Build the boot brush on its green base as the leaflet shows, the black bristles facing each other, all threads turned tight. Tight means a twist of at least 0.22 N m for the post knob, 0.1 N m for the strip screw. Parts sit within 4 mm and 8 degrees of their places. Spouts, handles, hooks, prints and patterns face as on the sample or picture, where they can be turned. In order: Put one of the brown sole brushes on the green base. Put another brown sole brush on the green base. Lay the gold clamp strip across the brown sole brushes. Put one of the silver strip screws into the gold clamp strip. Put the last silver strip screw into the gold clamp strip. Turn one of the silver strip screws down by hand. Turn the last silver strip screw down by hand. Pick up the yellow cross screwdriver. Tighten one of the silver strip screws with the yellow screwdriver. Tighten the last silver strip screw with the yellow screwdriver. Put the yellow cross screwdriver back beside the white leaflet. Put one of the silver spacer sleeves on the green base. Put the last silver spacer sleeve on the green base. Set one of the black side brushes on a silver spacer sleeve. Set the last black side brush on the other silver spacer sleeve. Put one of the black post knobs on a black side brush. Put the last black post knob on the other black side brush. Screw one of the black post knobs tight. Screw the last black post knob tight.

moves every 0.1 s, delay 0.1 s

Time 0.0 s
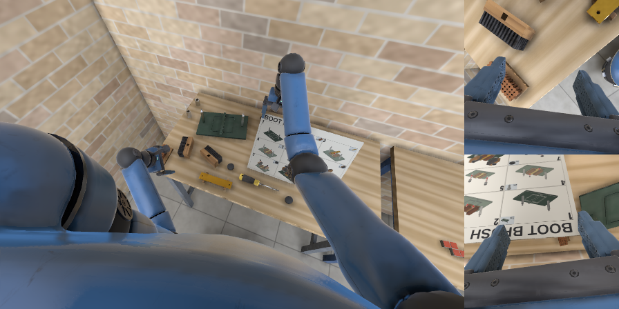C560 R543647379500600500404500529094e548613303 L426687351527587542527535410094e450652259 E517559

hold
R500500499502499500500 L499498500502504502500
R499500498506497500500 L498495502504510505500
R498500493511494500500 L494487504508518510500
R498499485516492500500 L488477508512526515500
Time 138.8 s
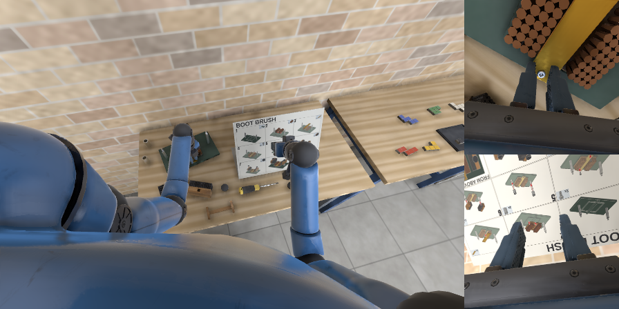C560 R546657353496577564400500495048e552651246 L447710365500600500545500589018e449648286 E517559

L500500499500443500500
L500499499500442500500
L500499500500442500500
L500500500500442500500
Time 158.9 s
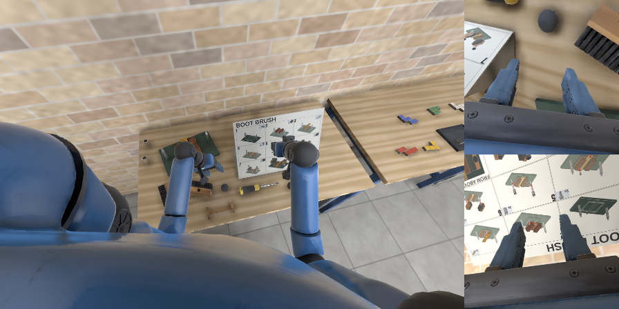C560 R546657353496577564400500495048e552651246 L482695339541591511414542473060e449652254 E517559

L526503482482462487500
L526503483481462487500
L526505483480463486500
L526506484479464486500
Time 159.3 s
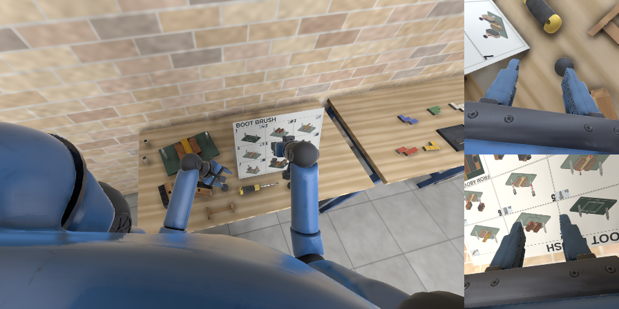C560 R546657353496577564400500495048e552651246 L493696331552584513455540421060e447651246 E517559

L526508485478464486500
L525509487478466486500
L522509490480471487500
L519509494483477490500
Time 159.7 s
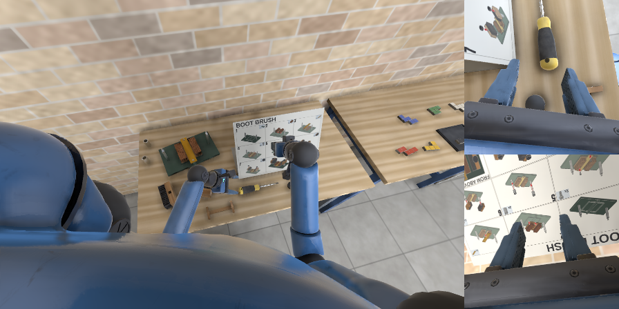C560 R546657353496577564400500495048e552651246 L503700326561578515502517402060e444650242 E517559

L514508497488484493500
L508506500492490495500
L503503500496495497500
hold
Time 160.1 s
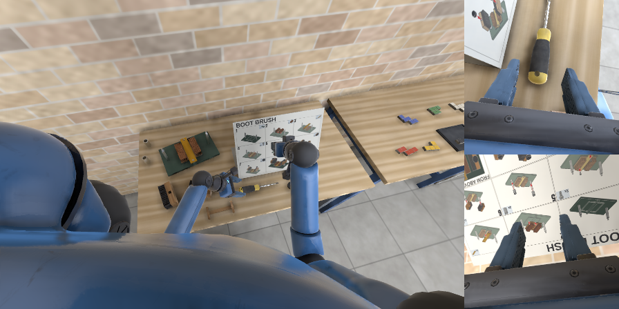C560 R546657353496577564400500495048e552651246 L509703325565574516525499403060e443650241 E517559

L500500499
hold
L501501500
L504506502
L507511503501501501500
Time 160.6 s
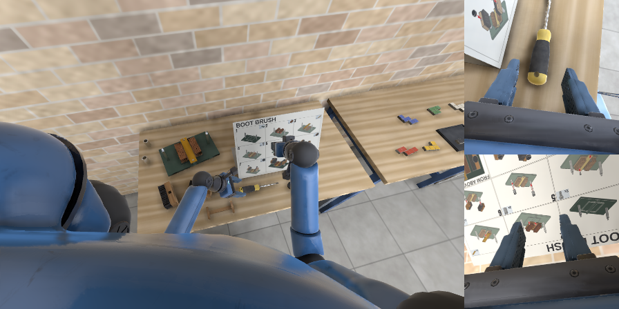C560 R546657353496577564400500495048e552651246 L509704325565574516525499403060e443650242 E517559

L511515504
L515518504
L515517504
L512515503
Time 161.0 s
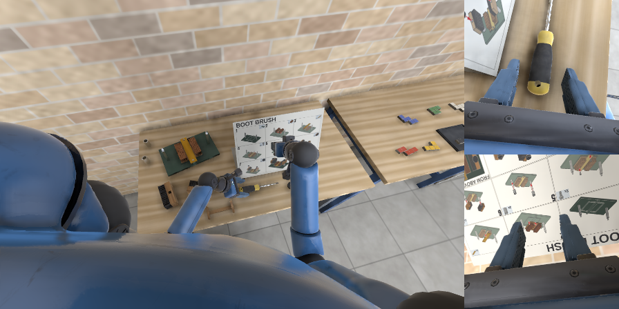C560 R546657353496577564400500495048e552651246 L515711327565574516524500403060e444651247 E517559

L509510502
L506507501
hold
L501500500
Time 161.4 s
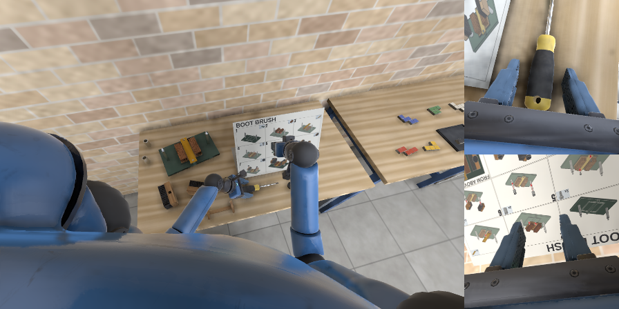C560 R546657353496577564400500495048e552651246 L518715328565574516524500403060e444651250 E517559

L500500500500500500460
L500500500500500500460
L500499500500500500460
hold
hold
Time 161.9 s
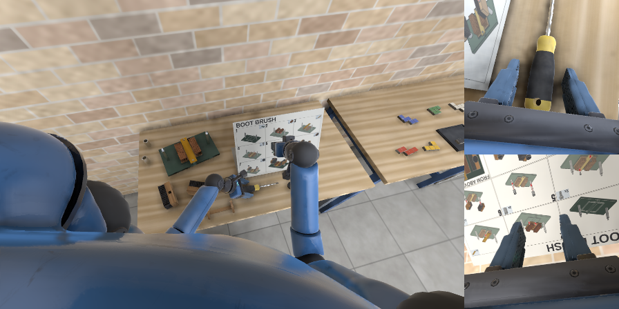C560 R546657353496577564400500495048e552651246 L518715328565574516524500403053e444651250 E517559

L500500500500500500460
L500500500500500500467
hold
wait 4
L500492500
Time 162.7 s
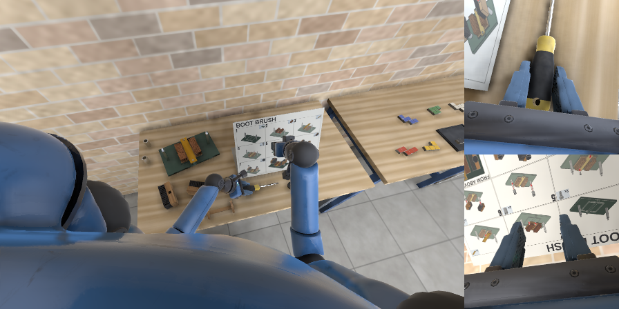C560 R546657353496577564400500495048e552651246 L518715328565574516524500403033e444651250 E517559

L500484500
L499484500501500503500
L496487501503501507500
L488486504506502514500
